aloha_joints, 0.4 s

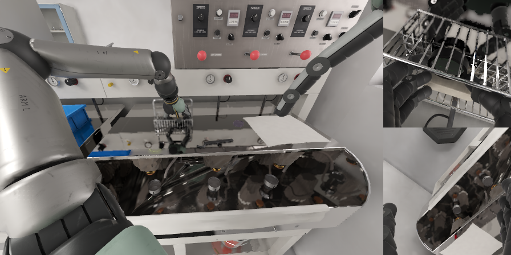R joints 163 8 -128 81 77 108 -144, 338 6 284, 0 0 -100, 0 100 0, 126, tips 0 -75 145, 23 74 147, 0 74 147, -23 74 147. L joints -2 126 8 116 -64 6 93, 517 501 29, 45 25 -86, -76 61 -22, 39, tips 0 30 144, 23 -32 147, 0 -27 146, -23 -26 146. Torso joints 811. Camera 121 61 349, 63 56 -54, 67 -75 0
[-0.028, 2.199, 0.145, 2.019, -1.110, 0.112, 1.616, 0.31, 0.000, 0.030, 0.144, 0.023, -0.032, 0.147, 0.000, -0.027, 0.146, -0.023, -0.026, 0.146, 2.852, 0.135, -2.237, 1.418, 1.343, 1.888, -2.509, 1.00, 0.000, -0.075, 0.145, 0.023, 0.074, 0.147, 0.000, 0.074, 0.147, -0.023, 0.074, 0.147, 0.811]

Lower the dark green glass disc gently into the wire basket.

[0.198, 2.012, 0.020, 2.015, -1.077, 0.132, 1.472, 0.28, 0.000, 0.028, 0.145, 0.023, -0.024, 0.146, 0.000, -0.024, 0.146, -0.023, -0.025, 0.147, 2.850, 0.136, -2.238, 1.417, 1.343, 1.890, -2.511, 1.00, 0.000, -0.075, 0.145, 0.023, 0.074, 0.147, 0.000, 0.074, 0.147, -0.023, 0.074, 0.147, 0.811]
